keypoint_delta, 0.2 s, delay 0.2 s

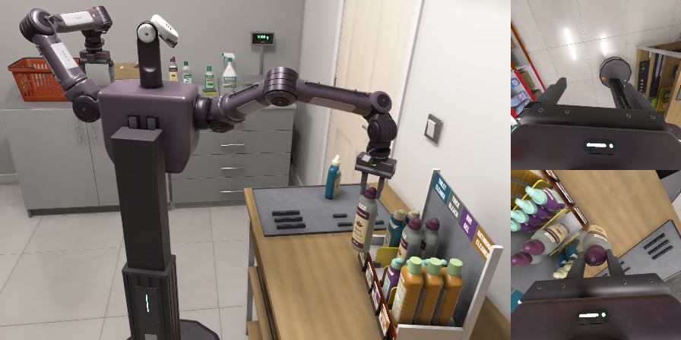R 381 640 1124, 0 100 0, -85 0 52, 38. L -644 479 1732, 0 100 0, 99 0 -10, 110. Base. Camera 959, 2 45 89, 100 -3 0

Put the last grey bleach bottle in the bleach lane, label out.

R505497443488500490515501508 L499500500501500499501501499 B500500500
